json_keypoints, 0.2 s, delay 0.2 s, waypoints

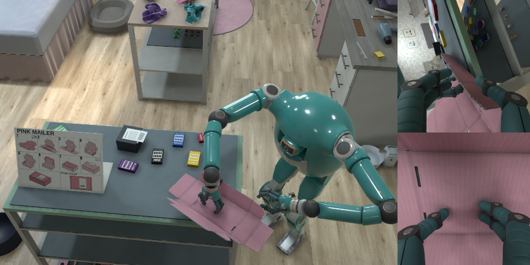R 620 -60 867, 0 1 -100, -25 97 1, 50, tips 0 -34 145, 12 33 147, -12 33 147. L 439 93 909, 32 -86 -40, 8 45 -89, 40, tips 0 29 146, 12 -28 147, -12 -28 146. Base. Camera 1340 680 2467, -45 -52 -73, -76 65 0
{"right": {"points": [619.9, -61.4, 987.5, 628.9, -94.0, 867.1, 611.6, -26.0, 867.8], "thumb": [0.0, -34.1, 145.4], "index": [11.5, 33.0, 146.6], "middle": [-11.5, 33.3, 146.6]}, "left": {"points": [400.7, 195.6, 956.6, 441.6, 105.9, 882.0, 436.6, 79.2, 935.2], "thumb": [0.0, 28.7, 145.6], "index": [11.5, -28.1, 146.7], "middle": [-11.5, -28.2, 146.4]}, "base": [0.0, 0.0, 0.000]}

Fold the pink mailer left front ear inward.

{"right": {"points": [620.1, -65.1, 974.5, 628.3, -99.2, 853.8, 609.9, -26.7, 855.2], "thumb": [0.0, -38.2, 146.9], "middle": [-11.5, 33.1, 146.7]}, "left": {"points": [461.9, 204.5, 979.1, 502.7, 114.8, 904.4, 497.8, 88.1, 957.5], "thumb": [0.0, 29.0, 145.7], "index": [11.5, -27.7, 145.9], "middle": [-11.5, -27.4, 146.5]}, "base": [-0.8, -0.2, 0.000]}
